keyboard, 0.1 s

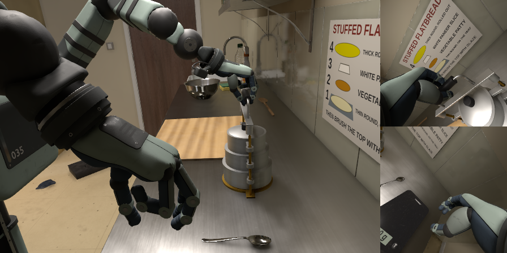R -53 185 238, 0 100 0, 100 0 -9, 34, tips 12 16 105, 20 62 105, 6 63 105, -8 34 55. L 128 186 669, 24 97 8, -97 25 -8, 3, tips 13 -31 105, 20 -46 105, 5 -46 105, -8 -34 54. Base. Camera 418, -3 35 94, 100 9 0

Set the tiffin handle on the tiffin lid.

R> x1 L> x1
